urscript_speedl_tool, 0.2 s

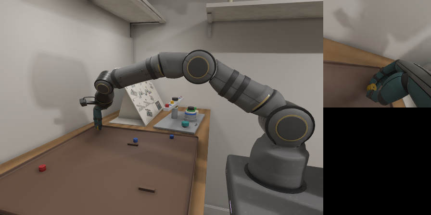R -249 250 694, 0 100 0, -49 0 87, 10, tips 13 27 104, 20 50 105, 5 49 105. Base. Camera 283, 1 23 97, 100 -3 0

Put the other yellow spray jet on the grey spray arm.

speedl(in_tool([-0.089, -0.043, -0.100, 0.00, 0.00, -0.18]), a=5)
rq_move(255)
set_thumb([-0.005, 0.002, -0.002])
set_index([0.000, 0.000, 0.000])
set_middle([0.000, 0.000, 0.000])
set_base([0.000, 0.000, 0.00])
